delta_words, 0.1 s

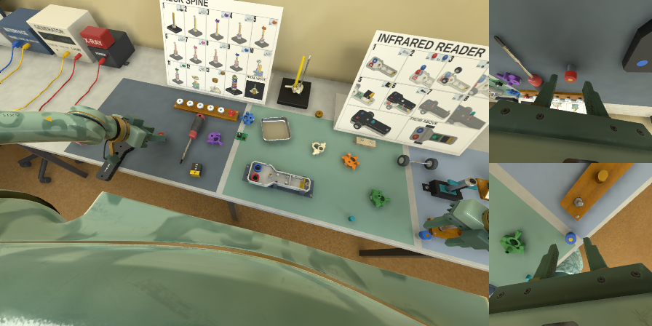R 490 497 52, 0 100 0, 66 0 -76, 44. L -297 518 367, 33 82 47, -82 -1 58, 45. Base. Camera 1361, 0 89 45, 100 0 0

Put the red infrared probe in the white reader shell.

R right 0 L up 17 away 1 tipnear 8 ccw 4 tipleft 4
